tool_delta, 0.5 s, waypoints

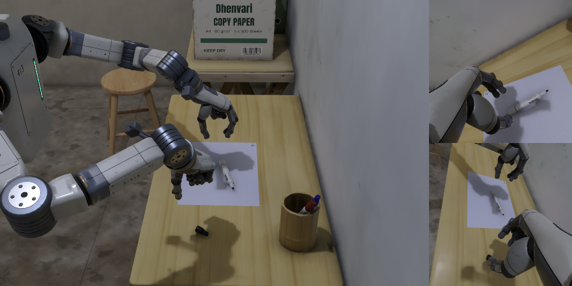R -71 683 873, -14 99 9, 53 -1 85, 23, tips 15 20 124, 15 73 125, 7 43 74, -10 40 66, -21 39 59. L -1 682 1101, 0 100 -1, -97 0 -23, 38, tips 15 -20 124, 24 -74 126, 6 -73 125, -10 -40 66, -22 -40 59. Camera 819, -1 54 84, 100 1 0

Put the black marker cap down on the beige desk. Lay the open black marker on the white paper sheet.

R501500499500500500499t500500500i500500500m500500500r500500500l500500500 L500501500500500500500t500500500i500499500m500500500r500500500l500500500
